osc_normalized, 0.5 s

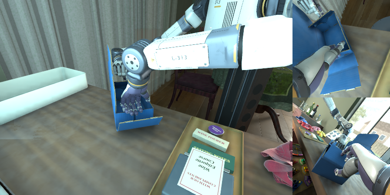R 525 -99 825, 1 65 -76, 2 76 65, 35, tips 15 14 124, 15 83 125, 6 44 74, -10 40 66, -21 39 59. L 516 167 797, -10 31 -95, -13 94 32, 0, tips 65 -96 80, 23 -80 105, 5 -84 112, -13 -78 106, -31 -69 91. Camera 632 576 1099, -26 -84 -47, -96 29 2

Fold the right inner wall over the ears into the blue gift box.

[0.003, 0.097, -0.103, -0.536, 0.013, 0.008, 0.44, -0.005, -0.015, 0.009, -0.006, 0.002, 0.003, 0.002, -0.007, 0.004, 0.001, 0.000, 0.000, 0.003, 0.000, 0.006, 0.000, 0.000, 0.000, 0.000, 0.000, 0.000, 1.00, 0.000, 0.000, 0.000, 0.000, 0.000, 0.000, 0.000, 0.000, 0.000, 0.000, 0.000, 0.000, 0.000, 0.000, 0.000]
